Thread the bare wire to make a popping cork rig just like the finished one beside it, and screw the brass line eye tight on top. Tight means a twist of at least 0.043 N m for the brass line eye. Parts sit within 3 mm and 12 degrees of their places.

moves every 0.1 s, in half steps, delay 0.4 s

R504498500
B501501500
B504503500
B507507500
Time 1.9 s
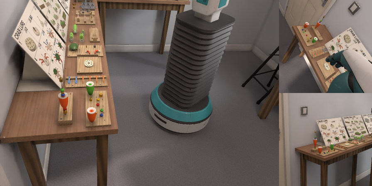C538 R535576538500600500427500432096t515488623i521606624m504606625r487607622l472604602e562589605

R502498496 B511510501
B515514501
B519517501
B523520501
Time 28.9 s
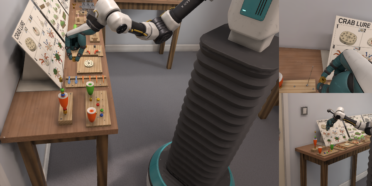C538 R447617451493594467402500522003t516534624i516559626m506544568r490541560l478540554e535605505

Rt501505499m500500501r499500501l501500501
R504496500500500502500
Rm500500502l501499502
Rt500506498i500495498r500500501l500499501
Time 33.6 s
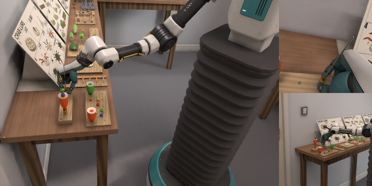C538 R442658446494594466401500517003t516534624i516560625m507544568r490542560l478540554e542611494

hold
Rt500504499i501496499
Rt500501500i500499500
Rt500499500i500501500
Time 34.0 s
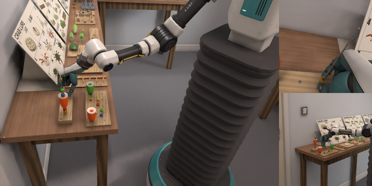C538 R442659446494594466401500517003t516534624i516560625m507544568r490542560l478540554e542611493

Rt500497500i499503500
Rt500495500i499505500
Rt500495500i500505500m500499503r500500502l500500502
Rm500498504l500499504
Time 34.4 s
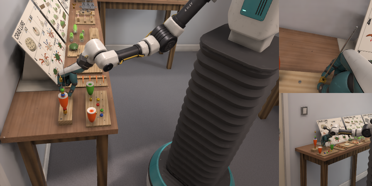C538 R442659446494594466401500517005t516533625i516561626m507544568r490542560l478540554e542611493

Rm500499505
Rm500500502r500500502l501499503
Rm500500502r500500502
R504494504m500501502r500500502
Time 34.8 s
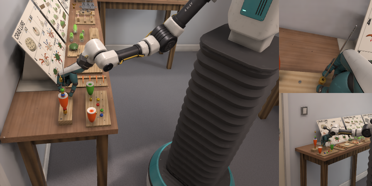C538 R442659445494594466401500517012t515528625i515565626m507543570r490542562l478540556e542611493

R507490514r500500502
R517482527
R535468532r500499501
R553454528500502500500r500499501
R566450511500510500500
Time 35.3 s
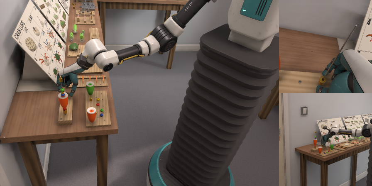C538 R442659446494594466401499517013t515527625i516566626m507544574r490541564l479539559e543611494

R570452495500520500500
R573462481500530500500
R573474477500534500500
R571494473500536498500
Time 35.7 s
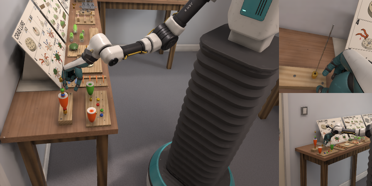C538 R449653452493594467402499518013t515527625i516566626m507544574r490541566l479539559e548614505

R569514469500536498500
R562532467500536498500
R554542468500534500500
R543540474500530500500
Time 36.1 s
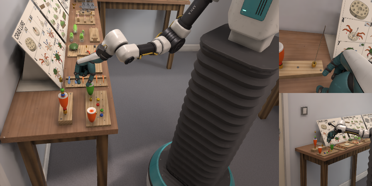C538 R462646449486594468407499537013t515527625i516566626m507544574r490540566l479539559e559619499

R535534480500524500500
R525524485500518500500
R517516489500512500500
R510508492500508500500
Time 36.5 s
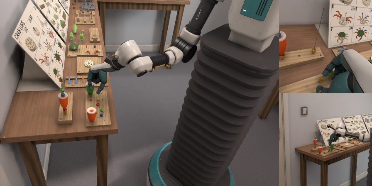C538 R474654443479594473420500560013t515527625i516566626m507544574r490540566l479539559e570622487

hold
hold
hold
hold
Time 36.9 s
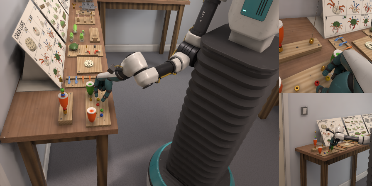C538 R478658441477594475426500568013t515527625i516566626m507544574r490540566l479539559e573622483

hold
R500496502
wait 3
R500498498
R498502498
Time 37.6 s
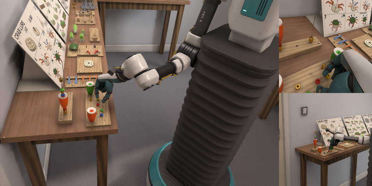C538 R478658441477594475427500568013t515527625i516566626m507544574r490540566l479539559e573622483

R494504496502500500500
R492506496
R492506498
R494508498
R496508498
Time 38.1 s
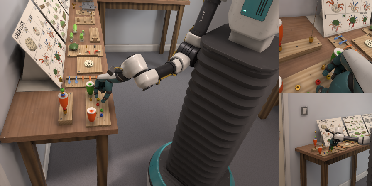C538 R477659441477594475427500568013t515527625i516566626m507544574r490540566l479539559e572622482

R496508498
R498508498
R500508498
R500506498
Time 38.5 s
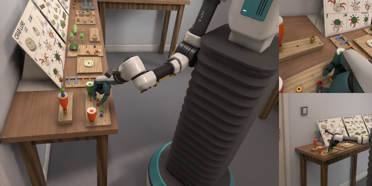C538 R475661440477594476427499568013t515527625i516566626m507544574r490540566l479539559e571621482

R502506498
R502506500
R504506500
R504506500
